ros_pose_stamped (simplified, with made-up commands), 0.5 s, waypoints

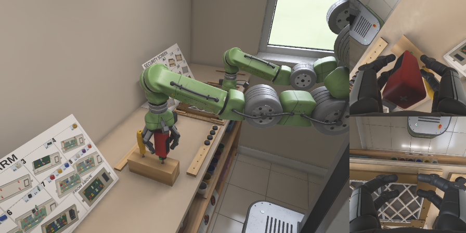R 460 -195 70, 0 0 -100, -10 100 0, 36, tips 18 -26 131, 18 26 131, -18 26 131, -18 -26 131. L 568 321 159, 0 0 -100, 74 67 0, 52, tips 19 34 147, 18 -34 147, -18 -34 147, -18 34 147. Base. Camera 259 820 676, 37 -74 -56, -90 -44 -3
right_pose: {position: {x: 0.4596, y: -0.1950, z: 0.0696}, orientation: {x: -0.049, y: 0.999, z: -0.001, w: 0.000}}
right_gripper: {position: 0.0356}
right_thumb: {thumb_x: 0.0184, thumb_y: -0.0259, thumb_z: 0.1310}
right_index: {index_x: 0.0184, index_y: 0.0257, index_z: 0.1306}
right_middle: {middle_x: -0.0184, middle_y: 0.0261, middle_z: 0.1306}
right_ring: {ring_x: -0.0184, ring_y: -0.0257, ring_z: 0.1307}
left_pose: {position: {x: 0.5680, y: 0.3213, z: 0.1595}, orientation: {x: -0.404, y: -0.915, z: 0.000, w: 0.001}}
left_gripper: {position: 0.0523}
left_thumb: {thumb_x: 0.0186, thumb_y: 0.0342, thumb_z: 0.1467}
left_index: {index_x: 0.0184, index_y: -0.0342, index_z: 0.1469}
left_middle: {middle_x: -0.0184, middle_y: -0.0336, middle_z: 0.1465}
left_ring: {ring_x: -0.0184, ring_y: 0.0343, ring_z: 0.1468}
base: {forward: 0.0000, left: 0.0000, turn_left: 0.000}

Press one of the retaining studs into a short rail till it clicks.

right_pose: {position: {x: 0.4641, y: -0.1613, z: 0.0711}, orientation: {x: 0.051, y: 0.999, z: 0.001, w: 0.001}}
right_gripper: {position: 0.0358}
right_thumb: {thumb_x: 0.0184, thumb_y: -0.0262, thumb_z: 0.1318}
right_index: {index_x: 0.0184, index_y: 0.0258, index_z: 0.1305}
right_middle: {middle_x: -0.0184, middle_y: 0.0265, middle_z: 0.1305}
right_ring: {ring_x: -0.0184, ring_y: -0.0258, ring_z: 0.1306}
left_pose: {position: {x: 0.5676, y: 0.3216, z: 0.1984}, orientation: {x: -0.404, y: -0.915, z: 0.000, w: 0.001}}
left_gripper: {position: 0.0485}
left_thumb: {thumb_x: 0.0186, thumb_y: 0.0312, thumb_z: 0.1467}
left_index: {index_x: 0.0184, index_y: -0.0312, index_z: 0.1469}
left_middle: {middle_x: -0.0184, middle_y: -0.0306, middle_z: 0.1465}
left_ring: {ring_x: -0.0184, ring_y: 0.0313, ring_z: 0.1468}
base: {forward: 0.0000, left: -0.0001, turn_left: 0.000}
